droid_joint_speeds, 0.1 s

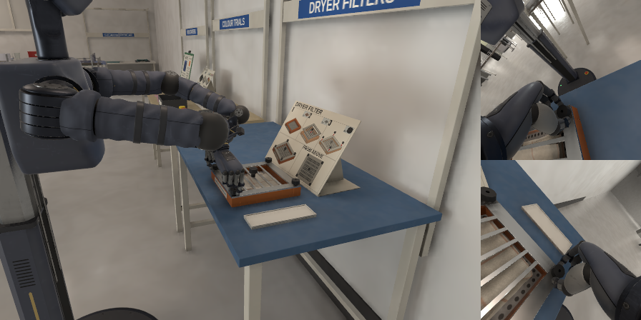R joints 80 8 -100 85 63 -110 150, 517 -54 919, 0 0 -100, 30 -95 0, 13, tips 14 27 124, 16 66 126, 7 45 63, -10 43 56, -22 41 51. L joints 87 25 -110 64 125 -94 -133, 511 177 919, 0 0 -100, 97 23 0, 13, tips 16 -27 124, 15 -65 125, 7 -45 63, -10 -43 56, -22 -42 51. Torso joints 747. Base. Camera 236 -964 1388, 29 89 -36, 95 -31 0

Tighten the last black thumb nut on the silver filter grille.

[0.00, 0.00, 0.00, 0.01, 0.00, 0.00, 0.00, 1.00, -0.010, -0.059, 0.030, -0.010, 0.061, 0.030, 0.000, 0.000, 0.000, 0.000, 0.000, 0.000, 0.000, 0.000, 0.000, 0.00, 0.00, 0.00, 0.01, 0.00, 0.00, 0.01, 1.00, -0.006, 0.056, 0.021, -0.009, -0.063, 0.020, 0.000, 0.000, 0.000, 0.000, 0.000, 0.000, 0.000, 0.000, 0.000, 0.000, 0.000, 0.000, 0.00]
